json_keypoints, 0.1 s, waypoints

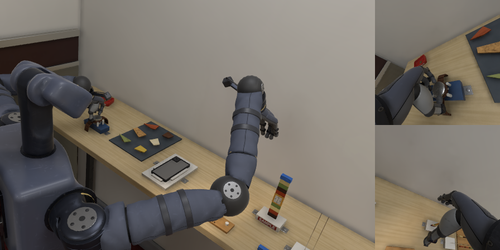R 666 -172 285, 0 0 -100, 100 0 0, 96, tips 15 -12 123, 21 106 124, 4 106 125, -13 107 122, -28 104 102. L 464 489 44, 1 0 -100, -82 -58 -1, 20, tips 17 -22 106, 17 -71 106, 6 -43 68, -10 -41 60, -22 -40 55. Camera -199 -741 855, 61 62 -49, 76 -62 16
{"right": {"points": [665.6, -171.9, 404.9, 607.5, -171.8, 284.9, 723.5, -171.8, 284.8], "thumb": [15.0, -12.0, 123.1], "index": [21.1, 105.6, 124.2], "middle": [3.9, 106.3, 125.3], "ring": [-12.5, 106.7, 121.6], "little": [-28.1, 104.4, 102.2]}, "left": {"points": [463.0, 488.8, 163.9, 447.2, 477.6, 43.8, 480.2, 501.0, 44.1], "thumb": [16.7, -21.8, 106.4], "index": [16.9, -71.2, 106.0], "middle": [6.4, -43.4, 68.3], "ring": [-10.2, -41.1, 60.5], "little": [-21.8, -39.7, 54.9]}}

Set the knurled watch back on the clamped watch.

{"right": {"points": [666.6, -171.3, 404.8, 608.5, -171.2, 284.9, 724.5, -171.3, 284.8]}, "left": {"points": [464.3, 487.9, 160.1, 451.1, 486.2, 40.2, 476.8, 489.8, 40.1], "thumb": [17.4, -24.9, 105.4], "index": [17.1, -68.1, 106.2], "middle": [6.5, -43.3, 68.8], "ring": [-10.3, -41.1, 60.6], "little": [-21.4, -39.7, 55.2]}}
